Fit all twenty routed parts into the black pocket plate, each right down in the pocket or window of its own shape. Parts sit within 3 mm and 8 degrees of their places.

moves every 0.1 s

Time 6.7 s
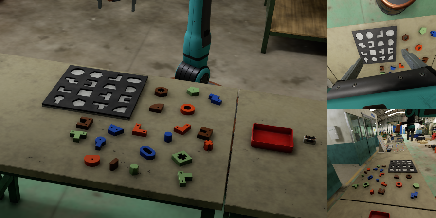C533 R470679691500600500600500494110

R501499501500500500474
R504499498500502500500
R508499494500505500460
R517500485500511500473
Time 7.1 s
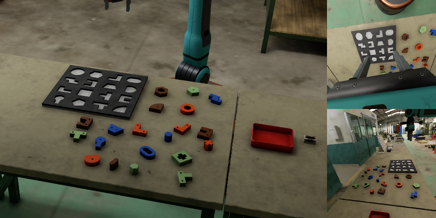C533 R471679690500600500600500491058

R527503475500517500500
R537508466500523500500
R544515459500528500500
R548522455499531500500
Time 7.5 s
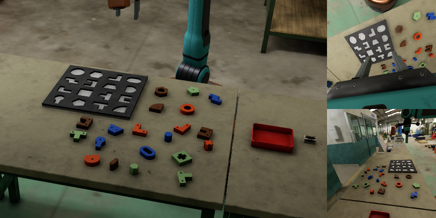C533 R482682679500600501594500466058

R548529455499531500500
R547536457499530500500
R544542459500528500500
R541548462500526500500
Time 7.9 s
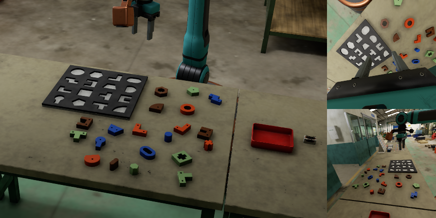C533 R496694664500600501578501437058

R537553465499524500500
R533558469499522500500
R530561473499519500500
R526564477499517500500
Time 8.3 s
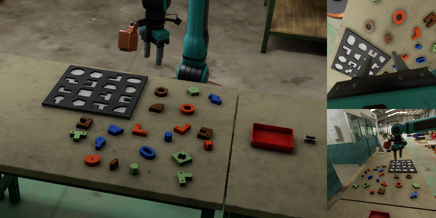C533 R506713654500600500561501421058

R522567481499514500500
R517568485500511500500
R513566489500508500500
R509559493500506500500
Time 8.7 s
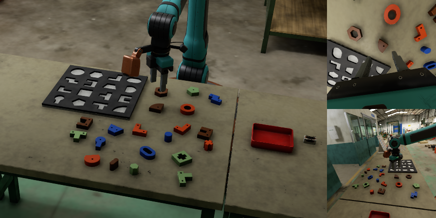C533 R511735649500600501550501414058

R506551496
R504539499
R502528500
R501516501
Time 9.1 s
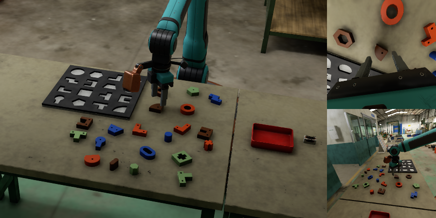C533 R512747648500600501549501413058

R500508501
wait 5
R501498501
hold
R501497501
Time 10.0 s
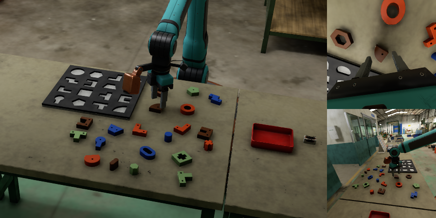C533 R512749648500600500549501413058

hold
hold
hold
R500500501
R500503501
